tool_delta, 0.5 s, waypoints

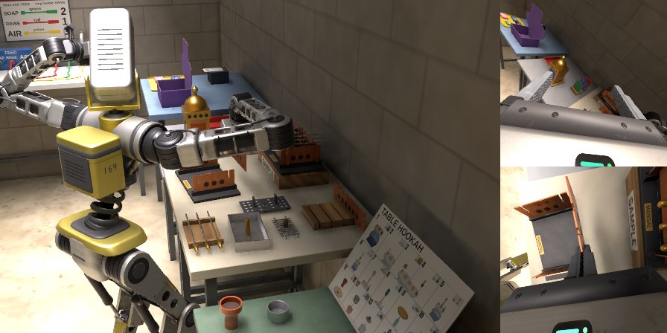R -60 709 1758, -15 89 42, 94 0 34, 3. L -491 405 1865, 63 23 74, 77 -29 -56, 110. Base. Camera 1705, 0 41 91, 100 1 0

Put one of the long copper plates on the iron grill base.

R546463530501500499497 L500500500500500500500 B500500500
